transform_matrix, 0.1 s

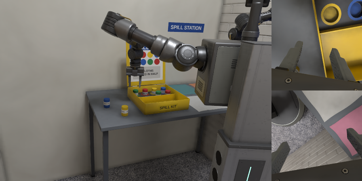R 409 -109 1080, 0 0 -100, 100 -8 0, 110. L 398 487 942, 9 -2 -100, -2 -100 2, 53. Base. Camera -846 469 1340, 94 1 -33, 2 -100 4
right matrix: 0.084 0.996 -0.004 0.409 0.996 -0.084 -0.004 -0.109 -0.005 -0.003 -1.000 1.080; gripper: 0.110
left matrix: 0.996 -0.016 0.086 0.398 -0.015 -1.000 -0.016 0.487 0.087 0.015 -0.996 0.942; gripper: 0.053
base: 0.000 0.000 0.000

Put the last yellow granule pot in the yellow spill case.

right matrix: 0.086 0.996 -0.003 0.410 0.996 -0.086 -0.006 -0.109 -0.006 -0.002 -1.000 1.080
left matrix: 0.996 0.054 0.065 0.357 0.054 -0.999 -0.001 0.517 0.065 0.004 -0.998 0.942
